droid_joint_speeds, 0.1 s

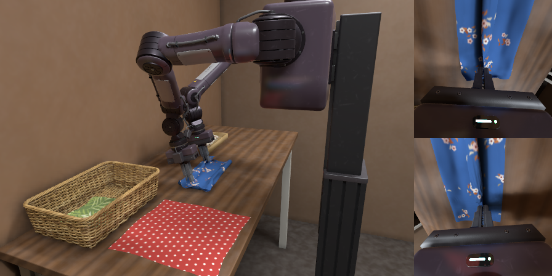R joints 88 27 -126 85 -62 14 54, 424 -179 32, -27 -2 -96, 96 6 -27, 2. L joints 88 5 -128 80 -55 19 80, 403 25 30, -27 -1 -96, -96 -6 27, 2. Torso joints 782. Base. Camera -73 930 489, 39 -88 -29, -92 -40 -3

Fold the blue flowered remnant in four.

[0.01, 0.19, 0.00, 0.23, 0.20, -0.30, 0.03, 0.93, -0.02, 0.09, -0.01, 0.20, 0.14, -0.37, 0.08, 0.85, 0.000, 0.000, 0.000, 0.00]
